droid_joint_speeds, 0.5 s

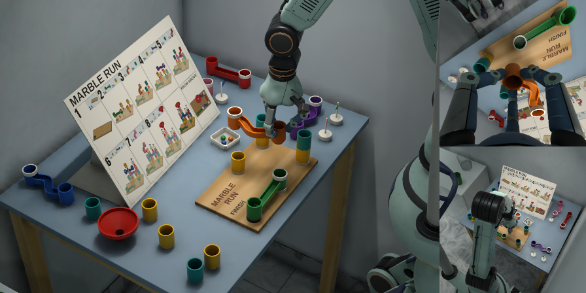R joints -17 15 129 -6 28 -14, 334 103 161, 1 -1 -100, 81 58 0, 27, tips 0 -21 144, 18 11 144, -19 11 144. Torso joints 272. Base. Camera -347 1207 1202, 47 -60 -65, -80 -61 -1

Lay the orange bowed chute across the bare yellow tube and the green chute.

[-0.20, 0.11, 0.11, -0.11, -0.20, 0.43, 0.92, 0.000, 0.000, 0.000, 0.000, 0.000, 0.000, 0.000, 0.000, 0.000, 0.000, 0.000, 0.000, 0.000]
